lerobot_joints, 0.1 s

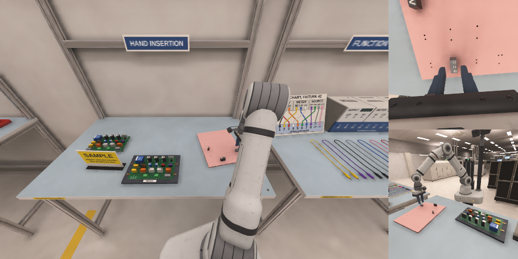R joints 37 32 101 0 47 58, 489 -329 57, 1 0 -100, 100 -9 1, 28. Torso joints 474. Base. Head -17 38. Camera 6 124 658, 75 -24 -61, -30 -95 0
{"j1.pos": 37.5, "j2.pos": 31.6, "j3.pos": 101.3, "j4.pos": 0.1, "j5.pos": 46.6, "j6.pos": 57.8, "grip.pos": 25, "t1.pos": 473.7, "forward.pos": 0.0, "left.pos": 0.0, "turn_left.pos": 0.0, "pan.pos": -17.4, "tilt.pos": 37.8}

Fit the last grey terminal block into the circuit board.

{"j1.pos": 37.5, "j2.pos": 33.1, "j3.pos": 101.7, "j4.pos": 0.1, "j5.pos": 44.8, "j6.pos": 57.8, "grip.pos": 25, "t1.pos": 473.6, "forward.pos": 0.0, "left.pos": 0.0, "turn_left.pos": 0.0, "pan.pos": -17.4, "tilt.pos": 37.8}
